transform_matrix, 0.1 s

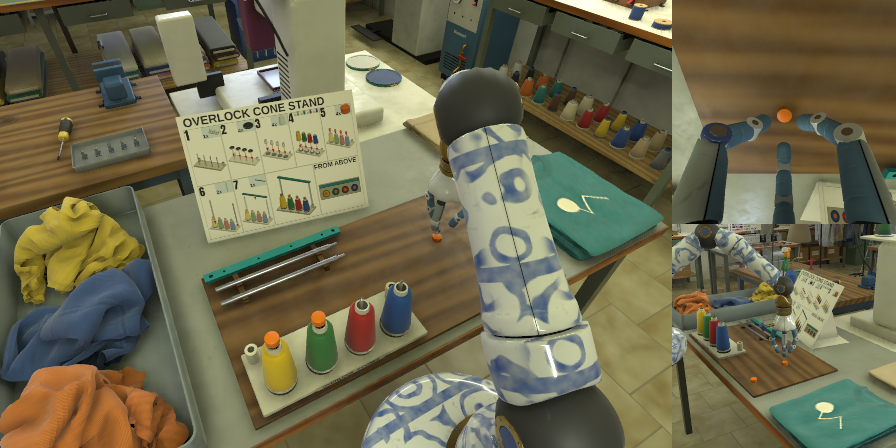R 519 -271 71, 0 0 -100, 51 86 0, 34, tips 0 -25 147, 22 13 147, -22 12 146. Base. Camera 28 261 732, 63 -33 -70, -47 -88 -1
matrix: -0.861 0.509 -0.003 0.519 0.509 0.861 -0.001 -0.271 0.002 -0.002 -1.000 0.071; gripper: 0.034; thumb: 0.000 -0.025 0.147; index: 0.022 0.013 0.147; middle: -0.022 0.012 0.146
base: 0.000 0.000 0.000

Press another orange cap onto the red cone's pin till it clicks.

matrix: -0.861 0.509 -0.002 0.519 0.509 0.861 -0.002 -0.271 0.001 -0.003 -1.000 0.058; gripper: 0.035; middle: -0.022 0.012 0.147
